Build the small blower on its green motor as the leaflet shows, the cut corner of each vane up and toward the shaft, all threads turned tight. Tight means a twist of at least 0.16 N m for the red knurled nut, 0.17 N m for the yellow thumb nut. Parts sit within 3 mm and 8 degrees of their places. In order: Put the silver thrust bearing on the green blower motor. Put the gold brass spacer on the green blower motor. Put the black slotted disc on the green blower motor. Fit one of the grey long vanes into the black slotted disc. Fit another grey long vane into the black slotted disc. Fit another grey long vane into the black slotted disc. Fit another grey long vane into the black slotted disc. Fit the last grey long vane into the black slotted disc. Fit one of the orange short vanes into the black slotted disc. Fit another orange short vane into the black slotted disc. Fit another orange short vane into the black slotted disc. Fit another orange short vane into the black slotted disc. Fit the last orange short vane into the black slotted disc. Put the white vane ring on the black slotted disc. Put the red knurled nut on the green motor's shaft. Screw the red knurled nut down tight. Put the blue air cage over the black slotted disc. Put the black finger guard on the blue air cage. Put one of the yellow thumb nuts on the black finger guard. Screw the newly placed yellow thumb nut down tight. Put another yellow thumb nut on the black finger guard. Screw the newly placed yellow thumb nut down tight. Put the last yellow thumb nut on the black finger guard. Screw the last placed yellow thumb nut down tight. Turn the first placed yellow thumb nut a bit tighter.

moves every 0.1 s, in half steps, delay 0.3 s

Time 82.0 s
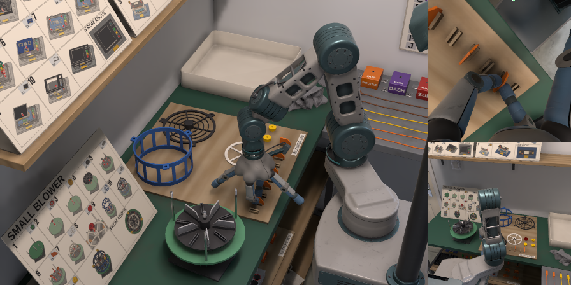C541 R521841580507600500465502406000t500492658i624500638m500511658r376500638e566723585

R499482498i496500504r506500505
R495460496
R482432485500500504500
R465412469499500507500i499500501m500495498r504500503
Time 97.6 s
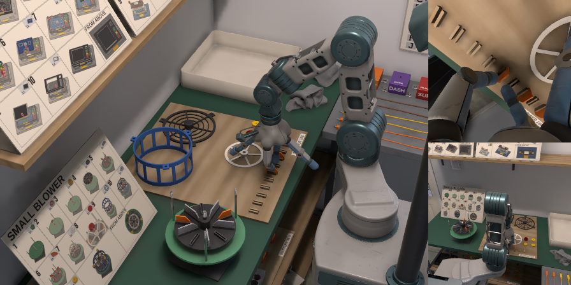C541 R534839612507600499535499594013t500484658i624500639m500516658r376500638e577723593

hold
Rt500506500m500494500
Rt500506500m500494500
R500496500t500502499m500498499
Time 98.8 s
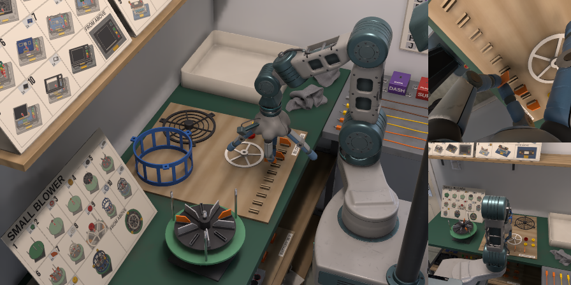C541 R531822604503600500510499600000t500491658i619500642m500509658r381500642e589722587

R454432397498404501500
R455430399498404501500
R454428402497404499500
R456428401499404498500
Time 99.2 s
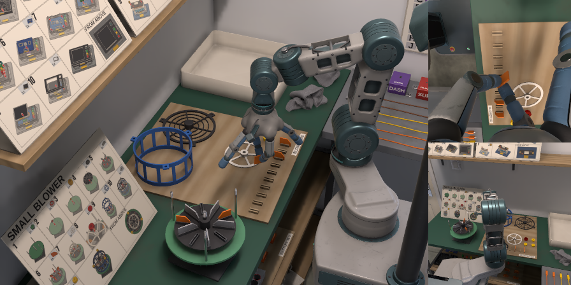C541 R522806584500600501444499583000t500491658i615500646m500509658r386500646e591722587

R453440396499404498500
R449458389502404499500
R449484384505404502500
R450510382510404506500
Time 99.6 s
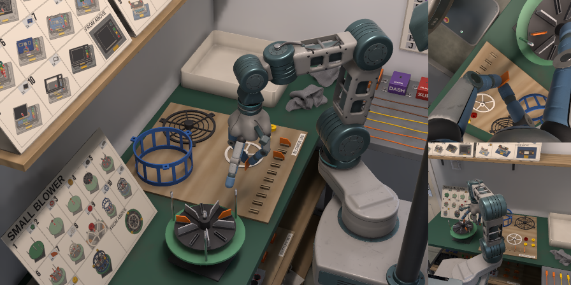C541 R512791562499600500404499527000t500491658i615500646m500509658r386500646e580722586

R454540388513406507500
R459564402514412508500
R468586426513434507500
R480594452511458508500
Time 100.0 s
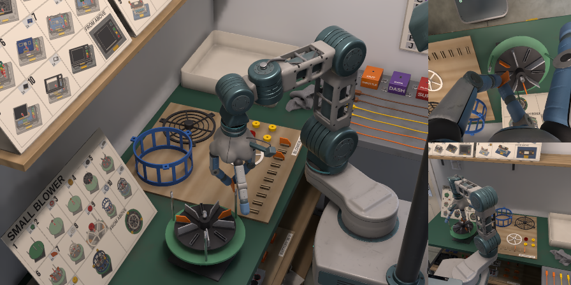C541 R500795536495600506413498451000t500491658i615500646m500509658r386500646e563722576

R491580475506480506500
R498554492
R500526500
R501508502500500500500
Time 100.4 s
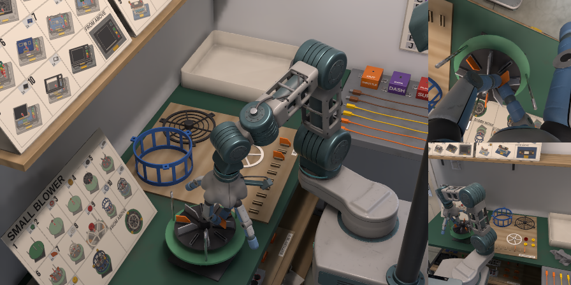C541 R496812527489599511430500429000t500491658i615500646m500509658r386500646e553723565

hold
hold
R500504500497498499500
R500506500496498500500
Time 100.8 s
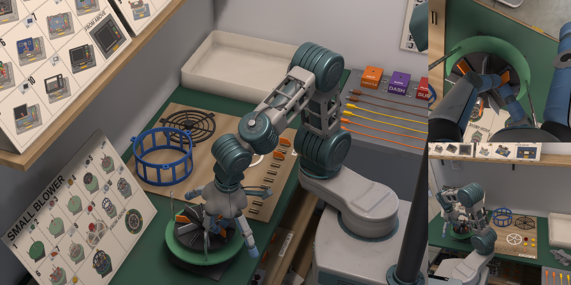C541 R496814527489599511429500429000t500491658i615500646m500509658r386500646e553723565

R499508503
R501508502
R500506500499500498500
R501504497495500496500
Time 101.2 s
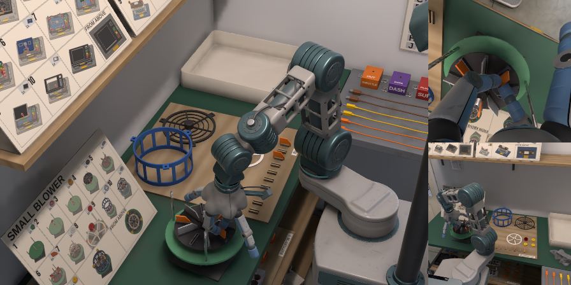C541 R496815527489599509430499428000t500491658i615500646m500509658r386500646e553723565

R498504501492500493500
R496504505490500490500
hold
hold
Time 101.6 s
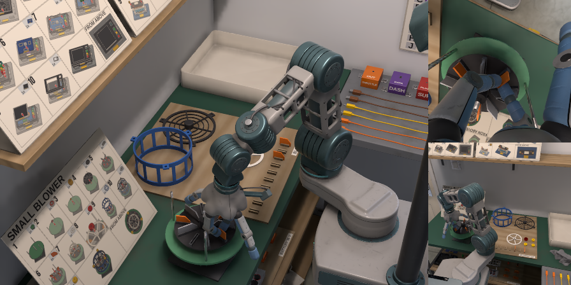C541 R496816527492599506430498429000t500491658i615500646m500509658r386500646e552723566

hold
R500504500
R500508500t500502499i499500501m500495498
R500506500t500501499i499500500m500498499
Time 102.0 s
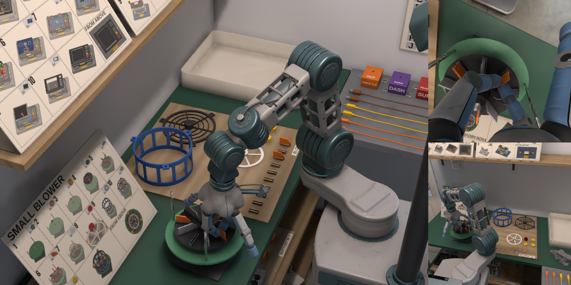C541 R496817527495600503430499429000t500491658i615500646m500509658r386500646e552724566

R500502500t500499500i500500499m500501500
Rt500497500i501500499m500504500
Rt500495500m500505500
Rt500494500i504500498m500506500r495500497
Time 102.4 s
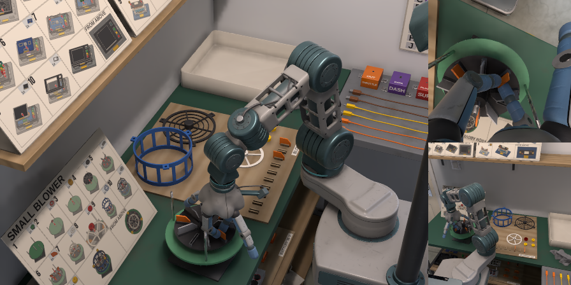C541 R496818527495600503430499429001t500490658i614500646m500510658r386500646e551724566

Ri506500495m500504500r494500496
Rt500498500i507500494r493500495
R500498500m500500499r494500495
R500482500i503500497
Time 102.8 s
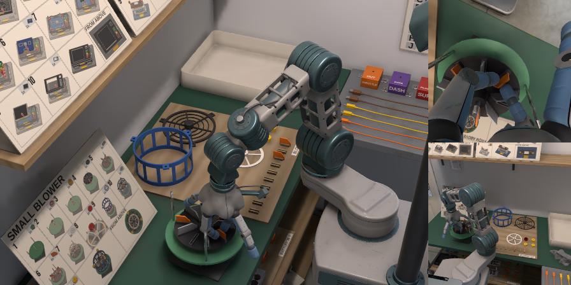C541 R496818527495600503430499429013t500484658i618500643m500516658r382500643e551724566

R502462503499500498500i502500498
R508438518
R513422536498500497500r499500499
R526426563498496497500
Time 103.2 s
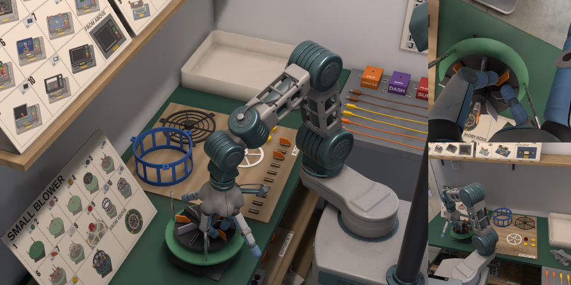C541 R496812528495600503430499429013t500484658i623500639m500516657r377500639e552723567

R538442589497492495500
R545462608497488495500
R548480615499484494500
R548496615500482496500
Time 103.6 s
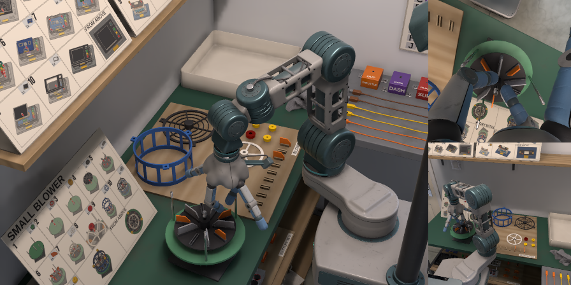C541 R501799540497600501432498427013t500484658i624500638m500516657r376500638e564722577

R548508615501482497500
R548520615501482497500
R546528612501482497500
R546536610502482499500e551498508
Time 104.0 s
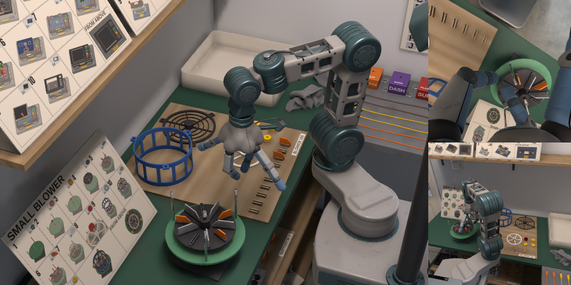C541 R513798568499600499444499417013t500484658i624500638m500516657r376500638e581722585

R547542609502482499500
R550540610502482499500
R545538608502484499500
R546538610501486497500
